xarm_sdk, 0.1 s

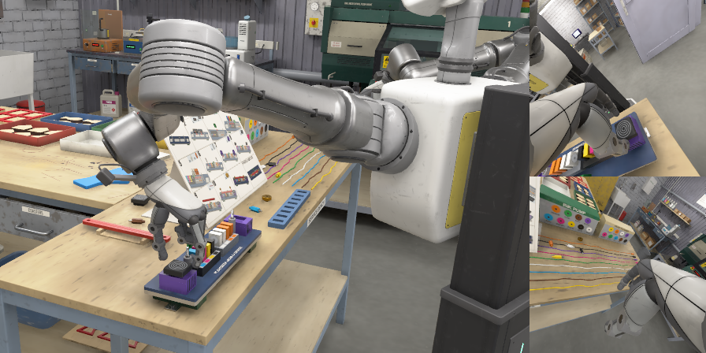R 543 -372 198, 0 0 -100, 98 -21 0, 43, tips 12 10 134, 17 92 135, 7 47 80, -11 44 71. L 254 484 94, 0 0 -100, 83 56 0, 32, tips 13 -17 134, 17 -84 135, 7 -47 78, -11 -45 68. Base. Camera -518 950 551, 72 -62 -31, -64 -77 5
right.set_servo_cartesian([543.2, -371.6, 197.7, 179.9, -0.1, 78.1])
right.set_gripper_position(354)
right.move_thumb(12.0, 10.1, 133.9)
right.move_index(16.6, 92.0, 135.2)
right.move_middle(6.7, 47.0, 79.7)
right.move_ring(-10.7, 43.8, 71.1)
left.set_servo_cartesian([254.2, 484.0, 94.3, 179.9, -0.1, 124.4])
left.set_gripper_position(260)
left.move_thumb(13.2, -17.4, 133.6)
left.move_index(16.5, -83.7, 135.4)
left.move_middle(7.0, -46.8, 77.7)
left.move_ring(-10.7, -44.7, 68.1)
base.move(0.0, 0.0, 0.0)

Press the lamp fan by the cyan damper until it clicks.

right.set_gripper_position(357)
right.move_thumb(11.8, 10.2, 133.9)
right.move_index(16.6, 92.6, 135.5)
right.move_middle(6.8, 46.8, 79.3)
right.move_ring(-10.8, 43.8, 71.2)
left.set_servo_cartesian([246.5, 479.0, 98.6, 180.0, -0.1, 124.3])
left.set_gripper_position(256)
left.move_thumb(13.0, -18.2, 133.6)
left.move_index(16.6, -83.9, 135.4)
left.move_middle(7.0, -47.0, 79.0)
left.move_ring(-10.7, -43.1, 70.9)
